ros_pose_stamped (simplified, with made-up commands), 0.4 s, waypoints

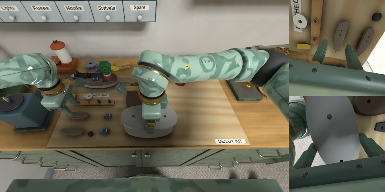R 326 -18 122, 0 0 -100, 100 0 0, 98. L 385 296 78, 0 1 -100, -100 -1 0, 41. Base. Head 0 54. Camera 131 0 510, 59 0 -81, 0 -100 0
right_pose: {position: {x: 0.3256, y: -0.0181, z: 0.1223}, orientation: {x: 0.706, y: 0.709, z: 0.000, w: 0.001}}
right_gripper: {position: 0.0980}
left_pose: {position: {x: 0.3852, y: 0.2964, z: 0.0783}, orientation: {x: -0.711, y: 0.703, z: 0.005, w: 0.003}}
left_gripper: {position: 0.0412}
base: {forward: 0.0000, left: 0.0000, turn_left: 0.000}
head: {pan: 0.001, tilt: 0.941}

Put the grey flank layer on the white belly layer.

right_pose: {position: {x: 0.3255, y: -0.0186, z: 0.0956}, orientation: {x: 0.706, y: 0.708, z: 0.000, w: 0.001}}
right_gripper: {position: 0.0849}
left_pose: {position: {x: 0.3851, y: 0.2962, z: 0.0784}, orientation: {x: -0.711, y: 0.703, z: 0.005, w: 0.003}}
base: {forward: -0.0001, left: -0.0002, turn_left: 0.000}
head: {pan: 0.003, tilt: 0.942}
